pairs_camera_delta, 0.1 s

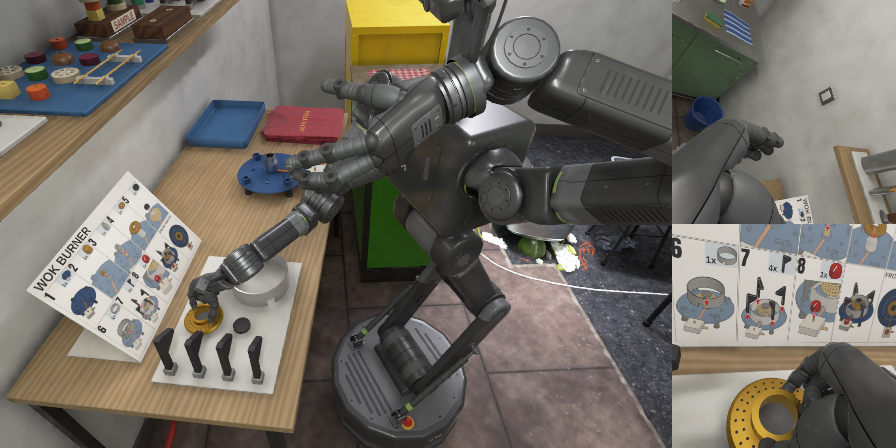R -343 227 1020, -20 89 41, -82 -38 43, 29, tips 15 16 124, 14 77 125, 6 44 69, -10 40 61, -21 40 55. L -23 -110 444, -91 -12 39, 29 -87 40, 96, tips 15 12 123, 21 -106 124, 4 -106 125, -13 -107 122, -28 -104 102. Base. Camera 901, -1 -74 -68

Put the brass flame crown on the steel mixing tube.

R: position x=+1 y=-33 z=-17 rotation rx=-0.2 ry=+1.0 rz=+1.3 grip=-15 thumb thumb_x=+3 thumb_y=+38 thumb_z=-11 index index_x=+6 index_y=-36 index_z=-12 middle middle_x=+0 middle_y=+0 middle_z=-2 ring ring_x=+0 ring_y=+0 ring_z=-2 little little_x=+0 little_y=+0 little_z=-2 | L: position x=+1 y=+0 z=+0 rotation rx=-0.1 ry=+0.0 rz=+0.0 | base forward=+0 left=+0 turn_left=+0.0
